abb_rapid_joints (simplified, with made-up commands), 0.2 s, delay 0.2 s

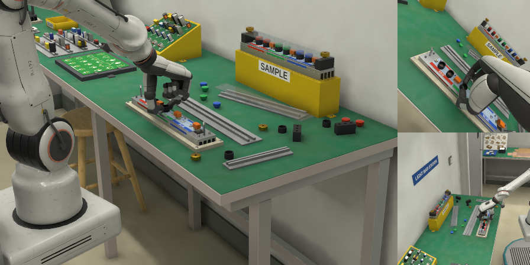R joints -12 -14 137 -26 22 22, 516 90 30, 4 0 -100, 100 2 4, 8, tips 25 46 154, 25 85 157, 9 64 89, -14 61 80, -31 59 73. Torso joints 334. Base. Camera -604 -1176 688, 64 66 -39, 71 -71 -3
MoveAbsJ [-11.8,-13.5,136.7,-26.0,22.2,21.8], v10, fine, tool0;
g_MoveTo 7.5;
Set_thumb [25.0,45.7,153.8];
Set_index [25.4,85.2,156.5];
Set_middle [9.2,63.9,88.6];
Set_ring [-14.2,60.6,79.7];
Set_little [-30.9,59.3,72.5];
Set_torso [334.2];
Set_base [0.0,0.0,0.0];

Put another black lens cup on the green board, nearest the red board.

MoveAbsJ [-11.7,-13.4,136.7,-26.0,22.0,21.9], v10, fine, tool0;
g_MoveTo 13.3;
Set_thumb [24.8,42.1,154.0];
Set_index [25.2,88.1,156.8];
Set_middle [9.3,63.5,88.8];
Set_ring [-14.6,60.2,79.5];
Set_little [-30.3,59.2,72.6];
Set_base [0.1,0.0,0.0];
